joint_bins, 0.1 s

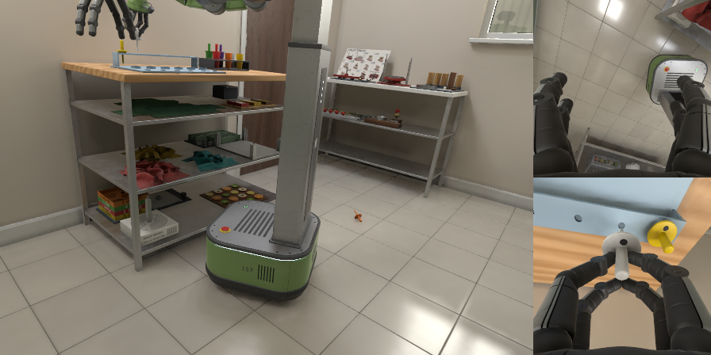R joints -14 30 39 46 130 120 74, 697 -85 1013, 33 -8 -94, 24 97 0, 10, tips 18 -13 147, 18 13 147, -18 6 144, -18 -8 144. L joints 51 -22 89 49 111 158 151, 333 505 986, 0 0 -100, 0 -100 0, 126, tips 18 74 147, 18 -74 147, -18 -74 147, -18 74 147. Torso joints 738. Base. Camera -342 1299 962, 25 -91 -34, -95 -29 7

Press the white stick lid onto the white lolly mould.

128 128 128 128 128 128 128 0 128 128 128 128 128 128 128 128 128 128 128 128 128 128 128 128 128 128 128 255 128 128 128 128 128 128 128 128 128 128 128 128 128 128 128 128
